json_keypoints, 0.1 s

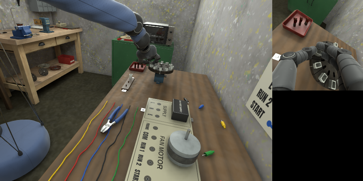R 1029 -373 124, 54 58 -61, 84 -33 43, 4, tips 0 -13 176, 15 5 176, -15 20 178. Base. Camera 597 -1157 407, 36 79 -49, 93 -37 8
{"arm": {"points": [964.4, -442.5, 197.3, 1019.3, -369.0, 119.0, 1039.1, -376.7, 129.3], "thumb": [0.0, -13.3, 175.9], "index": [15.2, 5.4, 176.2], "middle": [-15.2, 20.1, 178.0]}, "base": [0.0, 0.0, 0.000]}

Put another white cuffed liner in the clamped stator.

{"arm": {"points": [964.9, -442.2, 195.9, 1021.3, -369.3, 118.4, 1038.1, -375.8, 127.0], "thumb": [0.0, -11.8, 175.4], "index": [15.2, 5.2, 176.1], "middle": [-15.2, 17.1, 177.5]}}
